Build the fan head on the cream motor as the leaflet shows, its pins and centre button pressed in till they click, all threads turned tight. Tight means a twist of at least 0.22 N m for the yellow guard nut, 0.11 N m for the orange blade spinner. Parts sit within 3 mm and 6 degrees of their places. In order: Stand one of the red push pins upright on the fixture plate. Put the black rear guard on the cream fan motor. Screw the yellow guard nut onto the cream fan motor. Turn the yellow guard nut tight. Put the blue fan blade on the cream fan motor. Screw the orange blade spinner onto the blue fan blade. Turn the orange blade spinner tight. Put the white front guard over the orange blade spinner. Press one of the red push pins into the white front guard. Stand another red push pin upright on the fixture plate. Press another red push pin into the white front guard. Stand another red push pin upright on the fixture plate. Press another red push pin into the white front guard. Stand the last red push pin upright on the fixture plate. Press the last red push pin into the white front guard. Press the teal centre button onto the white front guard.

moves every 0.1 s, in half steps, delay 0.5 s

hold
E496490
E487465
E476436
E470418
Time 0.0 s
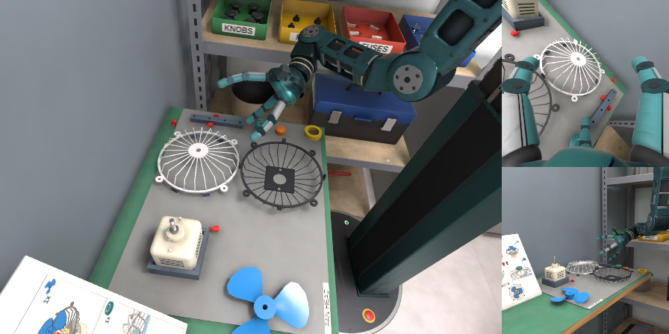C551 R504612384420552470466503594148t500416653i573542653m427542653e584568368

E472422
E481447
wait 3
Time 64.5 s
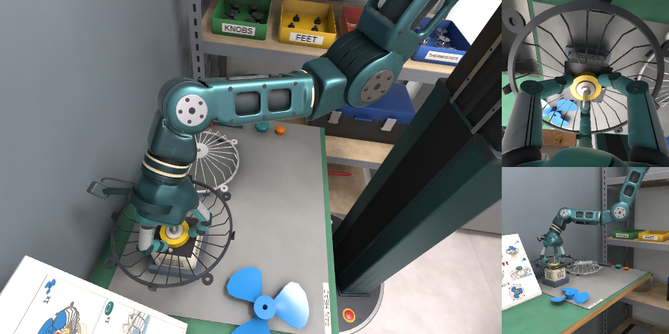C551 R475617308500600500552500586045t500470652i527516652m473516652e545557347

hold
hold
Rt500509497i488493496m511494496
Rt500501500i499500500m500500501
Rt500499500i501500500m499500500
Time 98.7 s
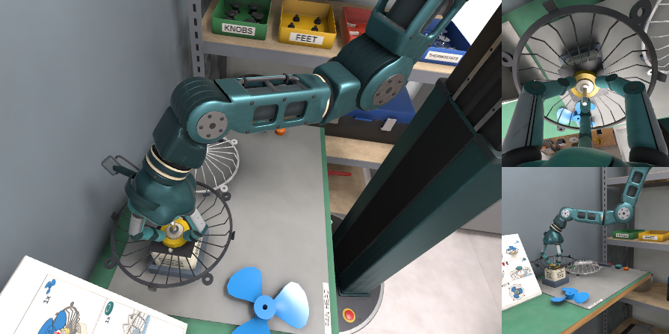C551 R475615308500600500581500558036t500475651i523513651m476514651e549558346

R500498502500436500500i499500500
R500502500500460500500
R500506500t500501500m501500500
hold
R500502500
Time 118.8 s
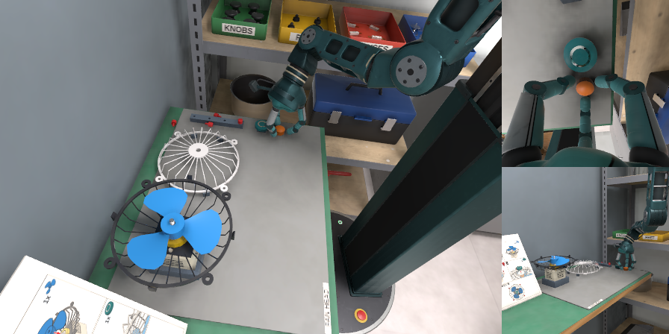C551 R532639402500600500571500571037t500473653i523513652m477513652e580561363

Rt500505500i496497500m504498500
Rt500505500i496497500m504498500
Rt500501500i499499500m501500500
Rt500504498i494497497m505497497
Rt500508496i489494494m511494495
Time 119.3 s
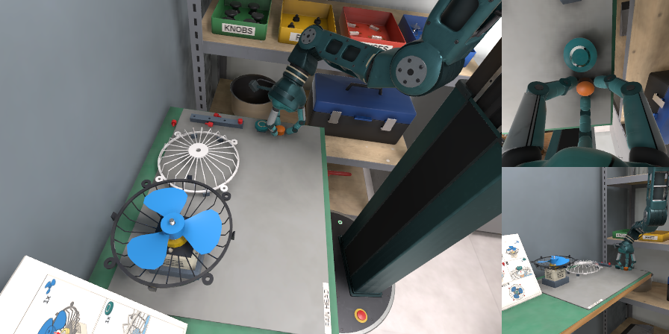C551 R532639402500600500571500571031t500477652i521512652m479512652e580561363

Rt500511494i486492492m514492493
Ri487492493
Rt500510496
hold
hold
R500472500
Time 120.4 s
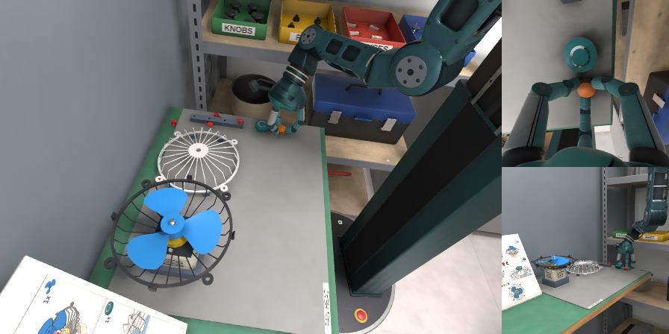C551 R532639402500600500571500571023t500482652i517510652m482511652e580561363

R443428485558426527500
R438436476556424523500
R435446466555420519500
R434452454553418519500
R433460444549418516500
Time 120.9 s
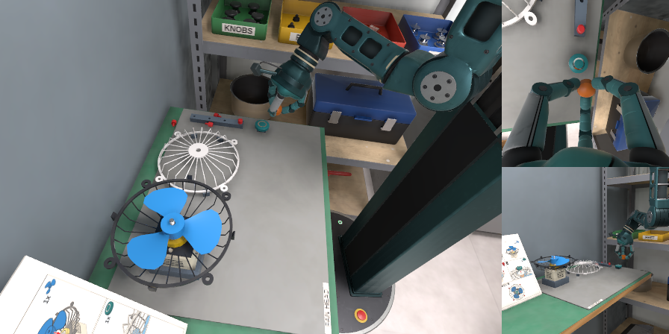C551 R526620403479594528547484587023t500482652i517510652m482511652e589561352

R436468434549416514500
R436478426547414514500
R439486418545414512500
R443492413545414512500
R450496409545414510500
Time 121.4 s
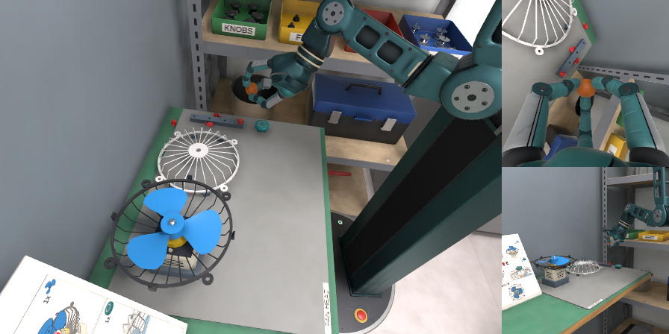C551 R507603396434565538489442581023t500482652i517510652m482511652e596560348

R456498406543414510500
R462498404543414512500i488494494
R466500403545414514500
R472500405545414514500
R478498408545414514500
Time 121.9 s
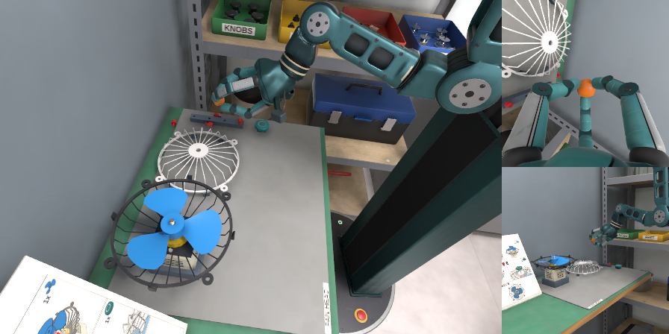C551 R490597374411546498455414522023t500482652i517510652m482511652e594561353

R482498412545414516500
R485498416547416516500
R489498421547416518500
R492496427548418520500
R494496433548420524500
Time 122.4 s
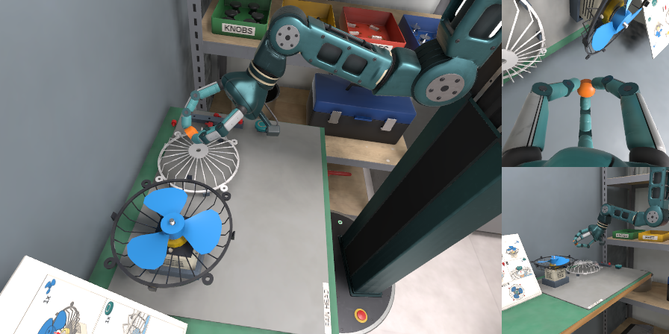C551 R480596347428548450476415453023t500482652i517510652m482511652e582562358

R495496441550420524500
R497498447552420523500
R496496451555422519500
R496498457557424515500
R495498463557426511500
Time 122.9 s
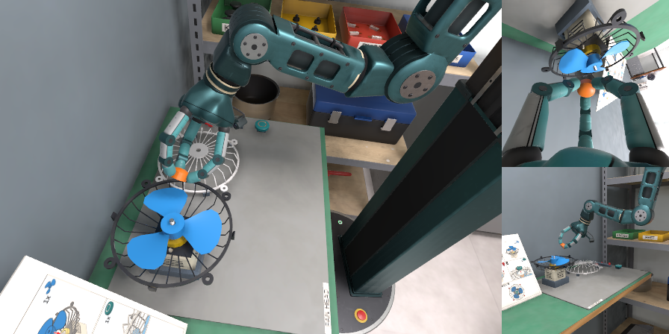C551 R477597324468567433540445426023t500482652i517510652m482511652e567560356

R495498469557428509500
R496498480550438506500
R497502488538454505500
R499510494520474504500
R500516498t500510495i488494494
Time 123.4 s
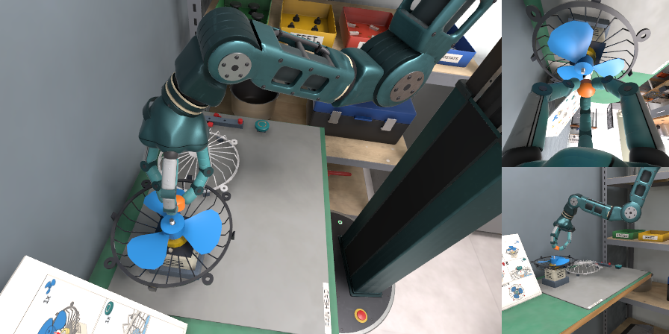C551 R477597311495592461592488462023t500482652i517510652m482511652e556556348

R500510500500498500500i488494494
R500504500500500500500i488494495
hold
hold
Ri487494494
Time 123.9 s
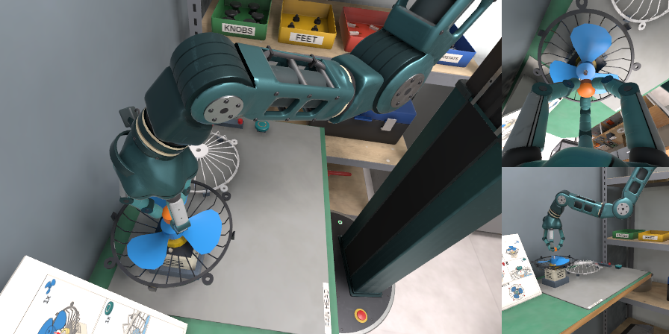C551 R476597306500600499600500507023t500482652i517510652m482511652e550553339

Ri487494494
Ri487494494
Ri487494494
Ri487494494
Ri487494494
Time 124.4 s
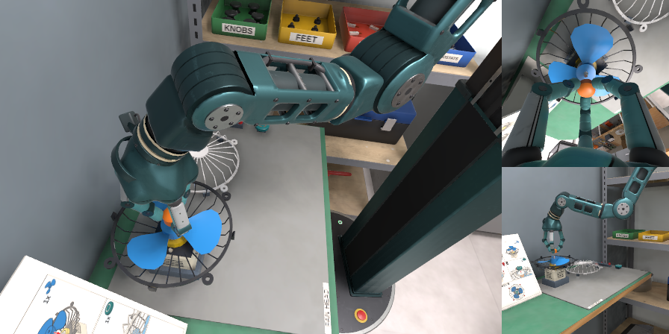C551 R476599306500600500600500509023t500482652i518510652m482511652e551553339

R500502500i487494494
R497510506i487494494
R493518509i487495494
R491520511i487495494
R493520509i487495494
R495518506i487495494
R500514502i487495494
R500508500i487495494
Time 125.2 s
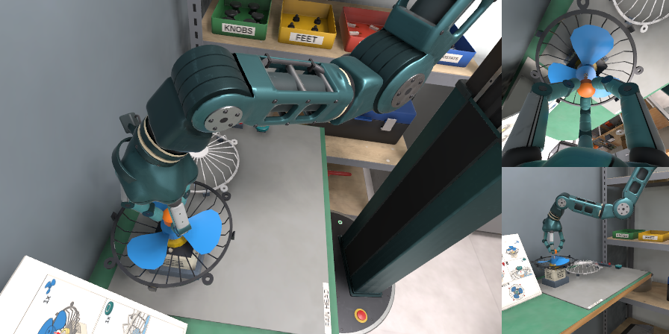C551 R475601307500600500600500509023t500482652i518510652m482511652e551553339

Ri487495495
Ri487495495
Rt500509496i487495495m514492493
Ri487495494
Ri487495494
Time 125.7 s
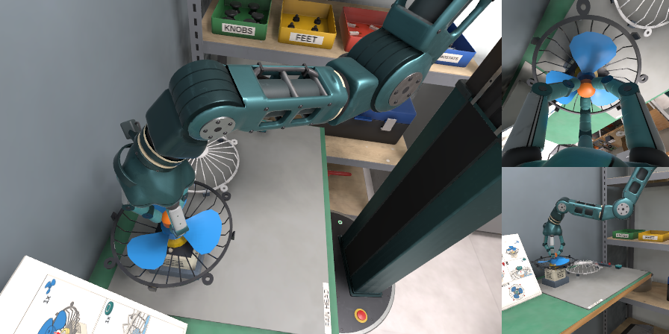C551 R474605308500600500600500509023t500482652i517510652m482511652e550553340

R500498500500524500500i487495494m513493493
R500498502500568500500i488496494
R500500502500600500500i488496495m513493494
R500500500500610500500t500508497i488496495
R502498500500610500500i488496495
R502498500500610500500i488496495
R502500500500610500500i488496495
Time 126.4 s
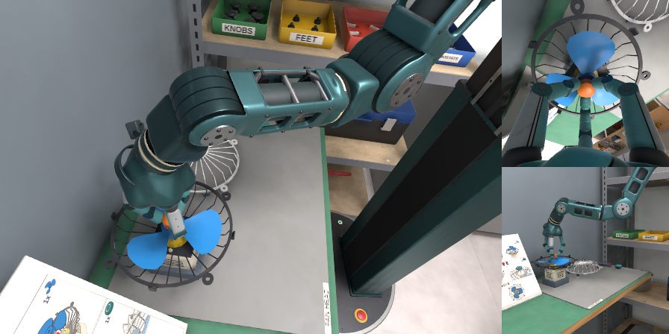C551 R474606308500600500600500502023t500482652i517510652m481511652e550553340

R502500498498610500500i488496495
R502498498496612502500i488496495
R502500498496610504500i488496495
R502500498494610503500i488496495
R502498498492610503500i488497495
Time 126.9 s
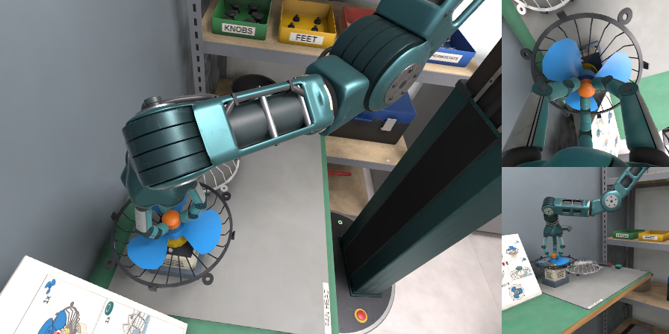C551 R475606309499600500548500412023t500482652i518510652m481511652e541544330

R500500498492610503500i488497495m513493493
R500500498492610499500i488497495
R500498498492610497500i488497495
R498498498492610495500i488497495
R498500498494610495500i488497495
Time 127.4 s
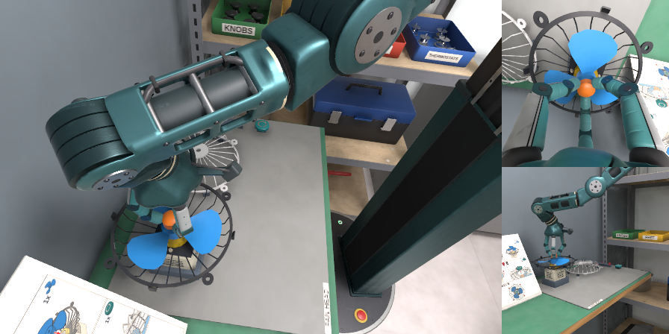C551 R475606308495600498449496414023t500482652i517510652m481511652e526529324

R496500498497610494500i488497495
R496498498497610494500i488497495
R496500498499610494500i488497495
R496500498498610496500i488497495
R496500500500610498500i488497495
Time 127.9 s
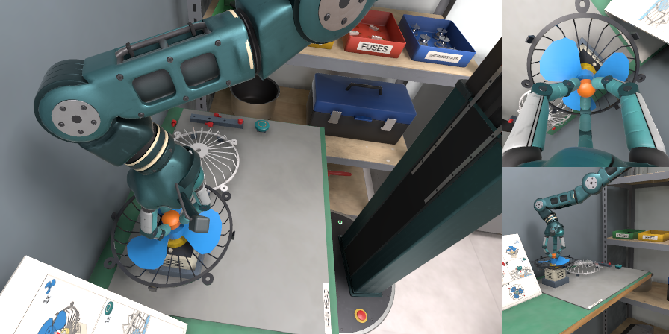C551 R475606308495600498400495500023t500482652i517510652m481511652e519524331

R498498500500610500500i489497495
R498500500500610502500i489497495
R498500502498610502500i489497495
R498498502498610502500i489497496
R498500502500610502500i489497495
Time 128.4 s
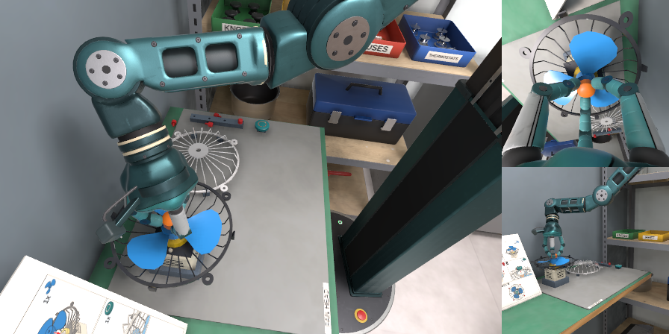C551 R475606307500600500449500586023t500482652i517510652m481511652e527537340

R500500502500610502500i489497495
R498498500500586502500i489497496
R498498500500542502500i489498496m514492493
Ri488497496m513493494
R498498500500500500500i488497495
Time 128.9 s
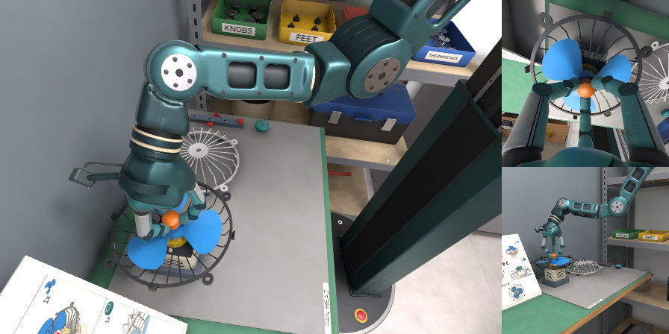C551 R474606308500600500548500588023t500482652i517510652m481511652e544550344

Ri488497495
R500500500500500502500i488498495
Ri488498495
Ri488498495
Rt499507496i488498495m514493493
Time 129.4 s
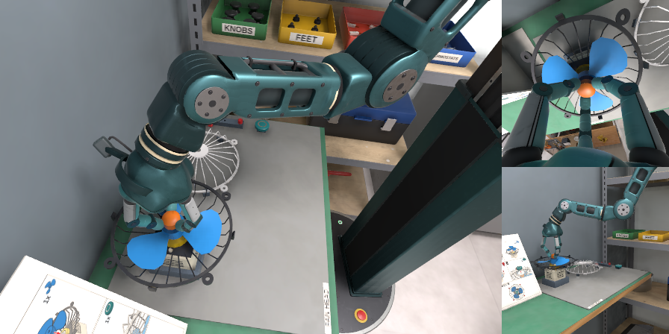C551 R474606308499600500584501555023t500482652i517510652m481511652e550553343

R498500500500500498500t500504498i493499497m509495496
R498498500500500496500t500501500i499500500m502499500
R500498500500484496500t500499500i501500500m499500500
R504500500500442498500t500499500i501501500m499501500
R506502501500404498500t500498499i501501499m499501499
R504500502500390498500t500498500i502501500m498501500
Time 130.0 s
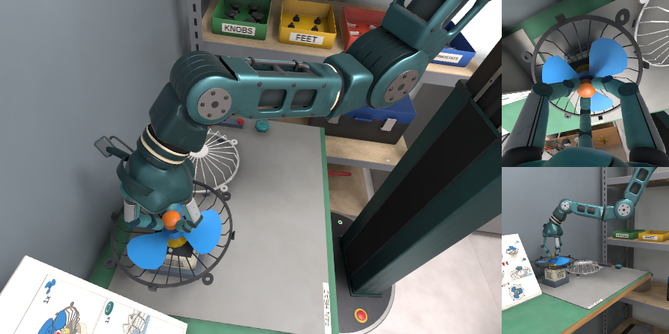C551 R474606308498600500584502554023t500482652i517510652m481511652e551554343

R502500502500386500500t500494500i504502500m496502500
R500500500500386500500t500493500m497502500
R500500500500386500500m499501500
R498498502500386498500t500499500
R498498502500386500500
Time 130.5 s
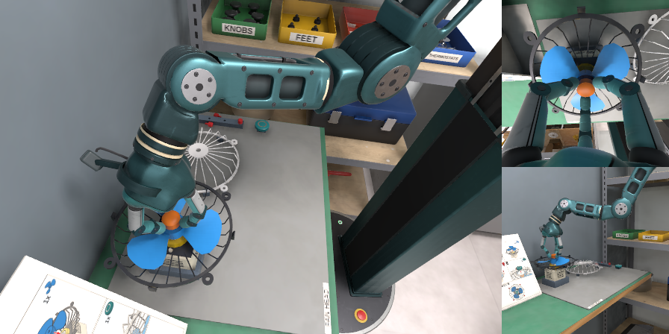C551 R475606308500600501557499582028t500479652i520511652m480512652e547552344

R500498500500386502500
R502500500499386506500
R502498500501386508500
R502498498503386508500
R500498498505388507500
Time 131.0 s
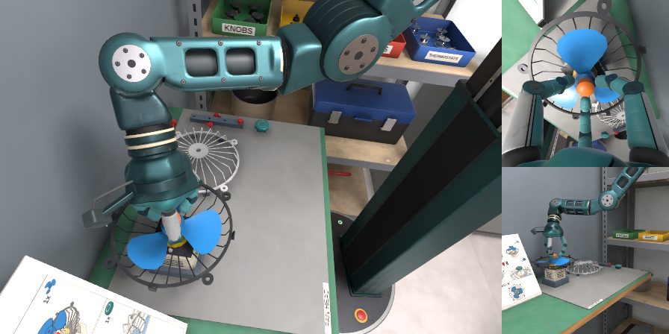C551 R475606308499600501456499590038t500472652i523513652m477514652e531541342

R500500500508386505500
R500500500508386503500
R500500498508386501500
R498500498508386499500
R498500498508386499500
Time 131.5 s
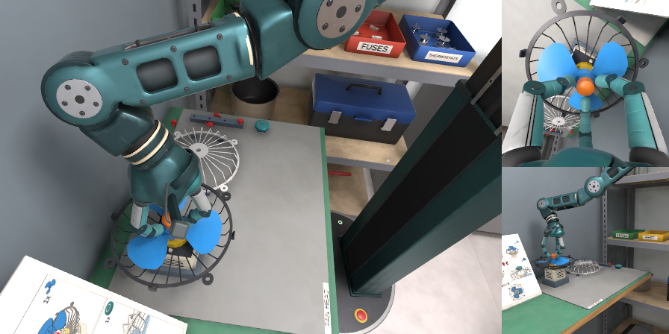C551 R475606308494600497400494504037t500473652i523513652m477513652e520527333

R498500498508386499500
R500502498506388499500
R500502498504386498500
R500502500502386500500
R502500500502386500500
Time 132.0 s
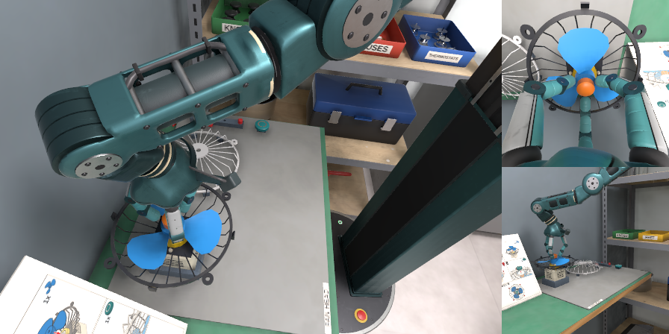C551 R475606308496600497439495421037t500473652i523513652m477513652e523526325

R502500500500386500500
R502500500500386502500
R500500502498388502500
R500500502498390500500
R500500500498402500500
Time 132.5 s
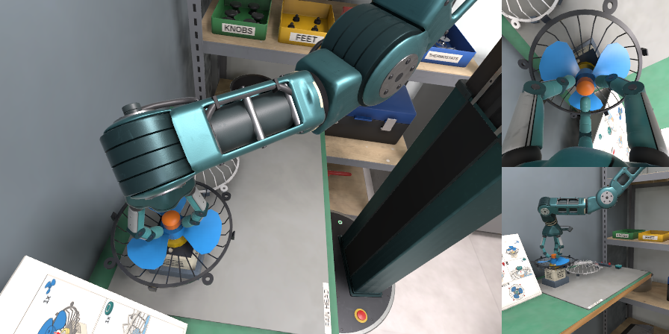C551 R474606308500600500549500413037t500473652i523513652m477513652e538542328

R500500500498440502500
R498500500
hold
hold
Rt500503500i498499500m502499500
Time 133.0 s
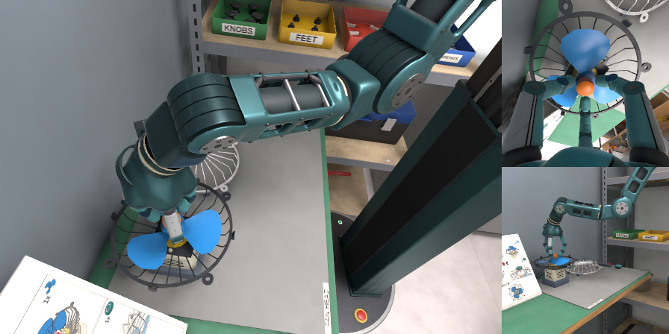C551 R475606308501600501600499500037t500473652i523513652m477513652e550552339

Rt500505500i496498500m504498500
hold
Rt500505500i496498500m504498500
Rt500505500i496498500m504498500
R500500500500508500500t500505500i496498500m504498500
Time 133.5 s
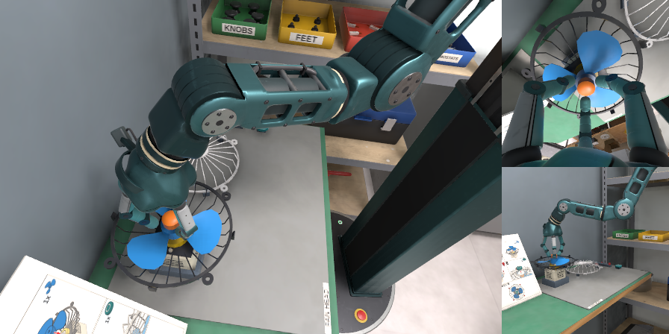C551 R475606308500600500596500526037t500473652i523513652m477513652e551553341

R502502500500546500500t500501499i498499499m502499499
R502502500500584498500t500505497i493496496m507496496
R500502500500606498500t500509495i489493494m511494494
R500500500502612500500t500511495i488493494m511494494
R500500500502614500500t500510496m510494495
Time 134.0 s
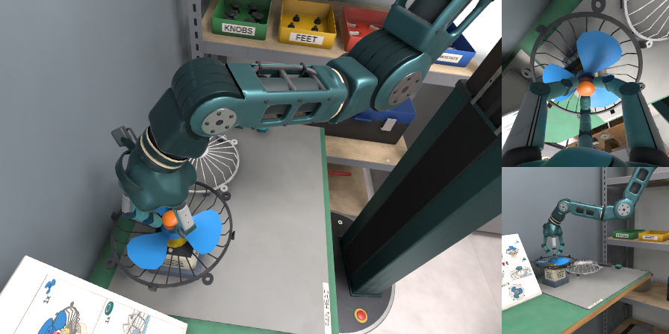C551 R475606308500600500597500526027t500479653i519511653m481511652e551553341

R500498500500614500500
R500498500500614500500
R500498500500614500500
R500498500498614502500
R502498500496614504500
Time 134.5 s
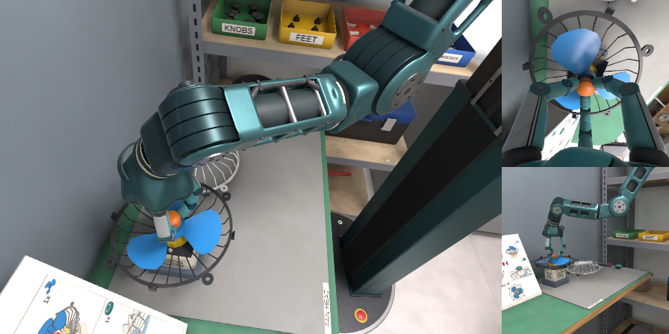C551 R475606308500600500589499454024t500480652i518510652m483510651e547550335

R502498500493614505500
R502498500492612503500
R502498500492612501500
R500498500492614501500
R500498500492614499500
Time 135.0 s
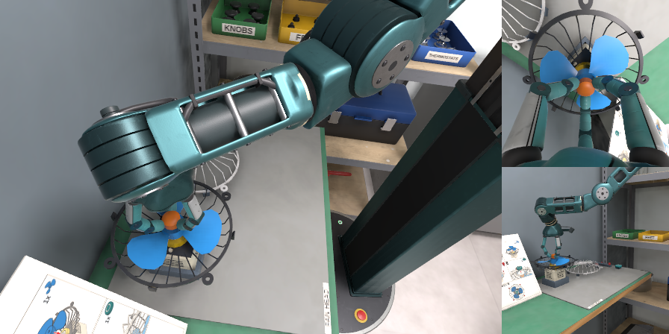C551 R475606308499600499502499400023t500480652i518510652m483510651e531535325

R500500500492614495500
R498500500493614493500
R498500500495614492500
R498500498497614492500
R498500498499612494500
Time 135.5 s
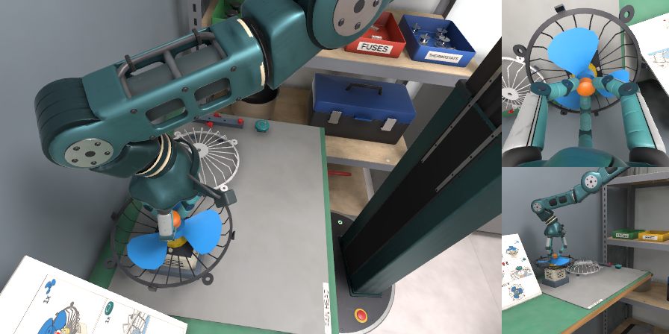C551 R475606308493600498414493450024t500481652i518510652m483510652e520524327

R498500500498612496500
R498500500498614498500
R498500500500614500500
R500500500500614502500
R500500500500614502500
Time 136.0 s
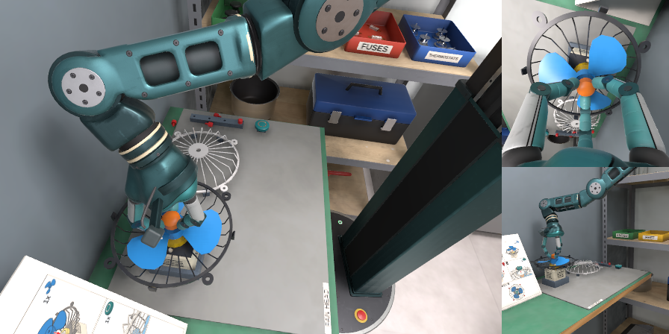C551 R475606308497600500409497542023t500481652i518510652m483510651e522531337

R500500500500614502500
R500500500500612502500
R500500500500606502500
R500498500500572502500
hold
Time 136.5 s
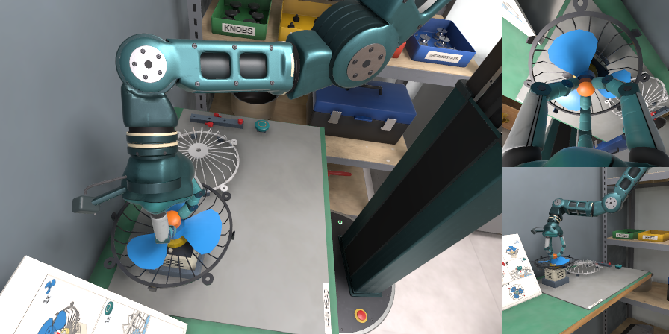C551 R475606308500600501503499600023t500480652i518510652m483510651e539547344

Rt500509496i489492494
R500498500500500500500i489492494
Ri489492494
Rt500507497i490493495m508495497
Rt500503499i496497498m503498499
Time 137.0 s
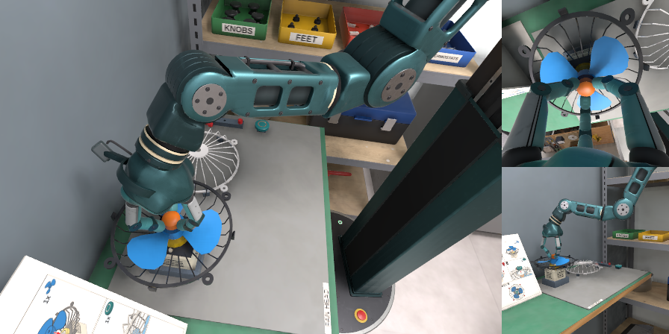C551 R475606308500600500582500557023t500481652i518510652m483510651e550553343

R500498502500498500500t500499500i501500500m499500500
R500498502500466500500t500499500
R502500502500424500500t500498500i501501500m499501500
R500502502500400498500t500498500i502501500m498501500
R500500502500390498500t500496500i504502500m497502500
R500500500500386500500t500497499
R498500500500386500500i502501500
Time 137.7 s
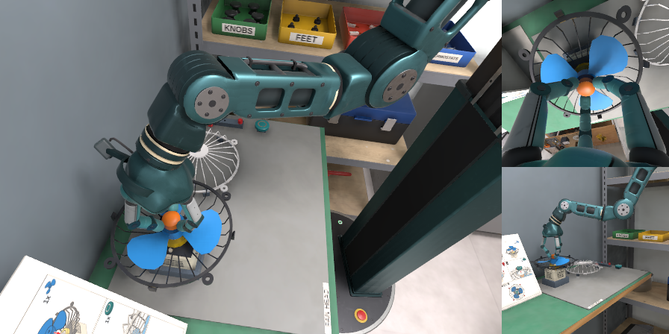C551 R475606308500600500582500558026t500479652i519511652m482511652e550553343

R498500500500386500500t500499500m499501500
R500500502500386500500t500499501
R500500500500386502500m499501501
R500498500500386504500t500499500
R500498500499386506500m499501500
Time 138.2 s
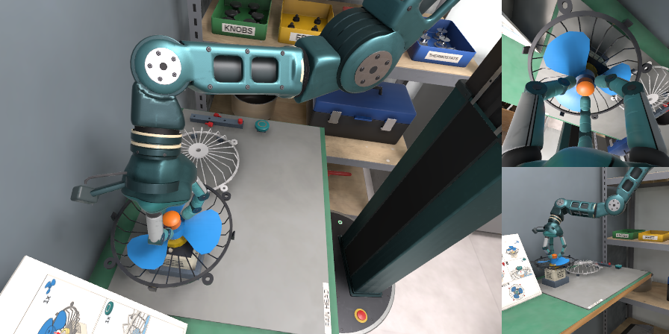C551 R475606308500600501510499600034t500475652i523513652m479512652e540548344

R500498500501388508500
R502498500503388508500
R502498498505386507500
R500498498508386505500
R498500498510386503500
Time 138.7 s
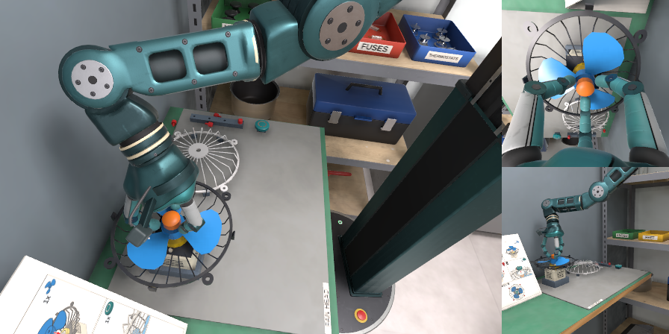C551 R475606308497600499412497547037t500473652i523513652m477513653e523533338

R498500498510386501500
R498500498510386499500
R498502498508386497500
R500502498506386497500
R500500500504386498500
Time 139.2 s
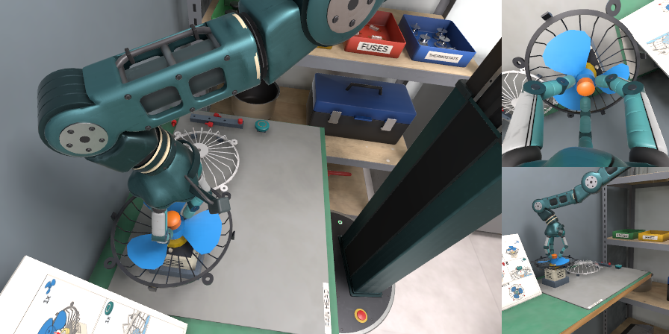C551 R475606308493600496411492455038t500473652i523513652m477514652e519524328

R500500500502386498500
R500502500502386500500
R502502500502386502500
R502500500500386502500
R502500500498386500500
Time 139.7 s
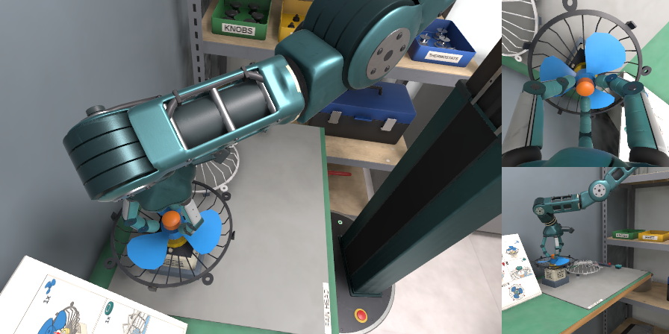C551 R475606308500600499507499400038t500473652i523513652m476514652e530533324

R502500500498388500500
R500500502498392502500
R498500500498416502500
R498500500500458502500
hold
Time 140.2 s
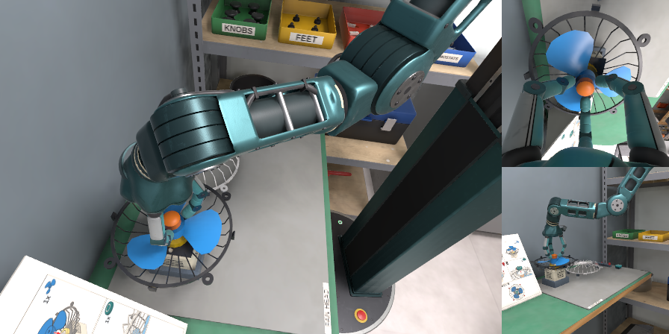C551 R475606308501600501591500458038t500473652i523513652m476514652e546549333

hold
hold
Rt500504500i496497500m504498500
R500500500498502498500
Rt500504500i496497500m504498500
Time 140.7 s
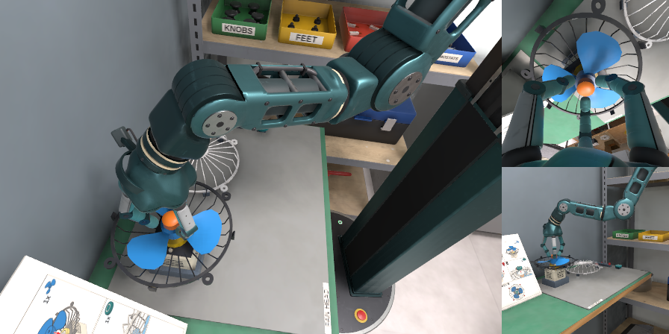C551 R475606308499600501596500526038t500473652i523513652m476514652e551553341

R500500500500500500500t500504500i495497500m504498500
Rt500504500i499500500m504498500
R500500500500508500500t500504500m504498500
R500502500500546500500t500502499i495497498m502499499
R502502500500584500500t500505498i490494496m507496497
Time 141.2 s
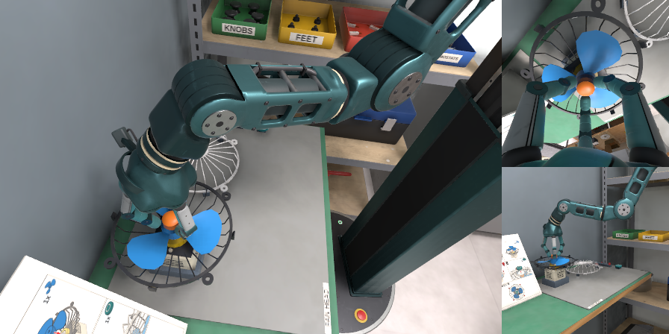C551 R475606308500600500597500526031t500476652i520512653m479512652e551553341

R500500498500606500500t500507497i488493495m509495495
R498500498500612500500t500508497i488493495m510494495
R498500498502614500500t500509496i488493494m511494494
R498500498502614500500i487492494
R498500500500614500500
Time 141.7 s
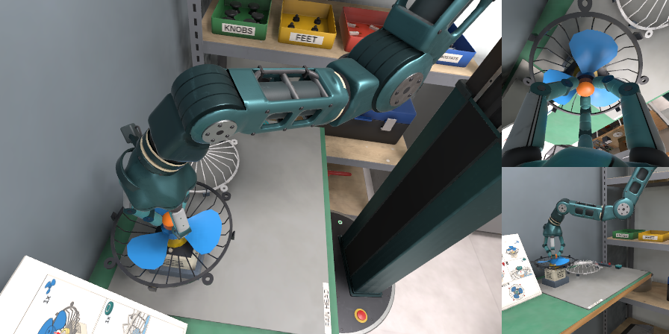C551 R475606308500600500599500512026t500479653i519511653m482510653e551553340

R498498500498614500500
R498498500498614502500t500509496
R500498500496616504500
R500498502494614503500
R500498502492614503500
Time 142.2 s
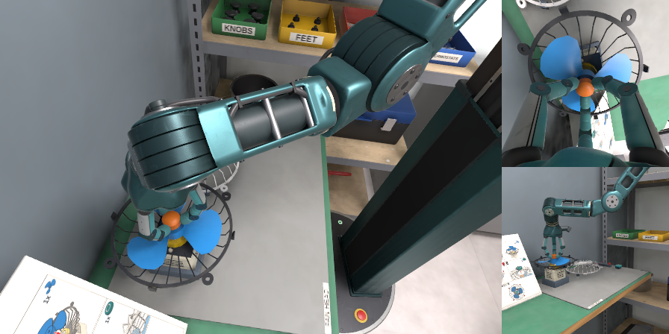C551 R475606308499600500553500415024t500480652i518510653m483510652e541545330

R500498502490614501500
R500498502490614499500
R500498502490616497500
R500500502490616495500
R500500502493614493500
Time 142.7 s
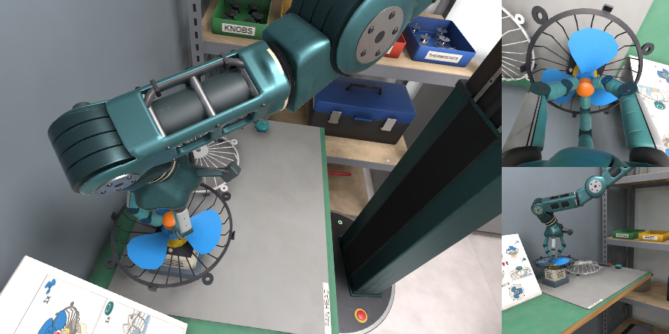C551 R475606308495600498452496412024t500480652i517510653m483510652e525529324

R500498500495614492500
R500500500497616492500
R500500500497616492500
R500500500496614496500
R502500500498614498500
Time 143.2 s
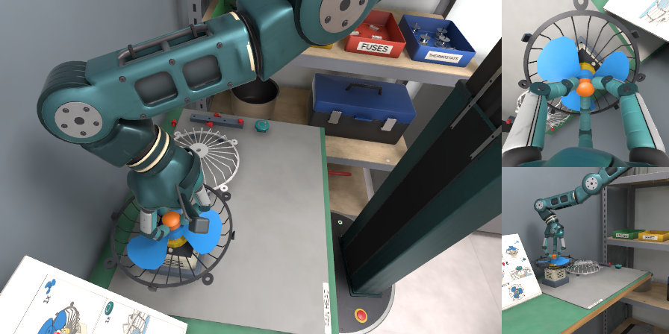C551 R475606308493600498401493490024t500480652i518510653m483510652e519525331

R502500500498616500500
R502500500498616502500
R502500500498614502500
R502500500498614502500
R502500498498612502500
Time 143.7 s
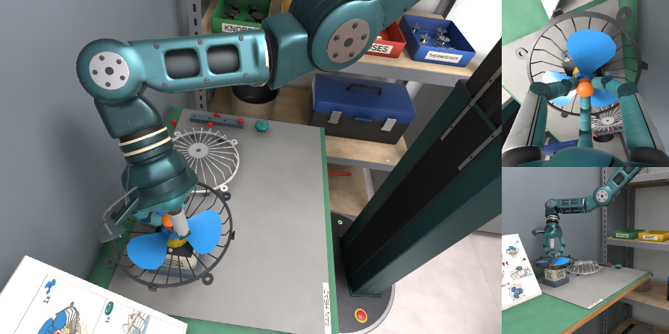C551 R475607308499600501443498582023t500480652i518510653m483510652e527538341

R502500498500606502500
R500498498500572504500
R500498498500530504500
hold
Rt500506498i491494496m507496497
